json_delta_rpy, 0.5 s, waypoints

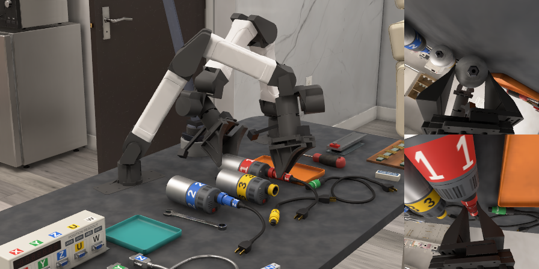R 375 -47 45, 35 -17 -92, -12 97 -23, 20. L 206 -82 36, 83 -10 -55, -11 94 -33, 65. Camera 1443 -1304 661, -70 65 -30, 68 74 -1

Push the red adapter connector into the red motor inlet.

{"right": {"position": {"x": -0.7, "y": 1.6, "z": 0.5}, "rotation": {"roll": 0.8, "pitch": 0.2, "yaw": 0.2}, "grip": 0.45}, "left": {"grip": 0.73}}
